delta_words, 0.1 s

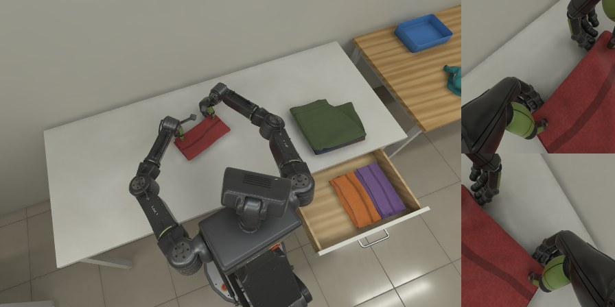R -137 1232 804, 14 97 -19, -79 22 56, 24, tips 15 27 125, 21 66 125, 4 66 125, -13 66 122, -28 68 109. L -273 1229 684, 15 97 -18, 39 -23 -89, 25, tips 14 -27 124, 21 -66 125, 4 -67 125, -12 -66 122, -27 -68 109. Base. Camera 2066, -2 90 43, 100 2 0

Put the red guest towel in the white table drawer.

R left 1 tipaway 1 open 23t500489500i500512500m500512500r500512500l500512500 L away 2 tipaway 1 open 22t501511500i500488500m500489500r500488500l500489500 B500500500
